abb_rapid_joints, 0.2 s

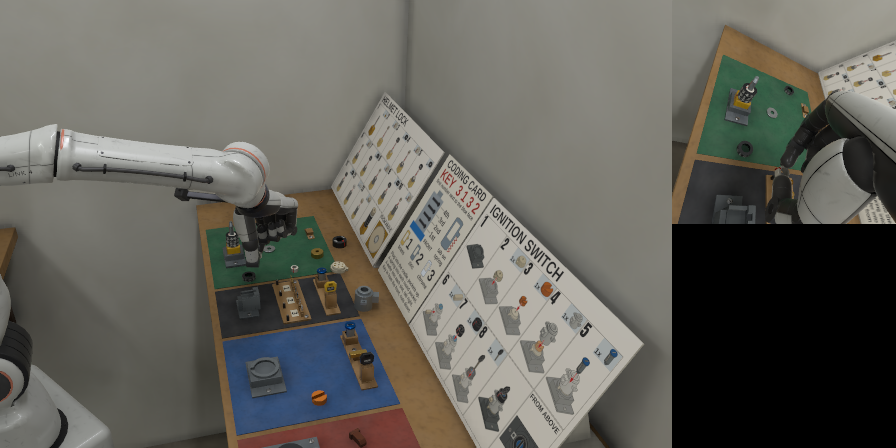R joints 32 0 105 19 72 -98, 548 -146 93, 2 1 -100, 86 51 2, 3, tips 24 49 154, 26 83 156, 9 62 97, -14 58 86, -30 57 78. Torso joints 329. Base. Camera -207 -997 800, 66 57 -49, 64 -76 -1
MoveAbsJ [31.8,-0.1,105.2,18.8,72.0,-97.9], vmax, fine, tool0;
g_MoveTo 2.6;
Set_thumb [24.1,48.5,154.3];
Set_index [25.5,82.5,156.4];
Set_middle [9.5,62.5,96.9];
Set_ring [-14.4,58.5,86.4];
Set_little [-30.3,57.0,78.0];
Set_torso [329.0];
Set_base [0.0,0.0,0.0];

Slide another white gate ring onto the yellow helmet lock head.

MoveAbsJ [27.6,3.3,100.8,18.2,76.4,-102.4], vmax, fine, tool0;
g_MoveTo 0.1;
Set_thumb [24.2,50.3,153.5];
Set_index [25.5,80.9,155.2];
Set_middle [9.4,62.5,96.9];
Set_ring [-14.7,58.9,86.2];
Set_little [-29.5,56.9,77.8];
Set_base [-0.1,0.1,0.0];
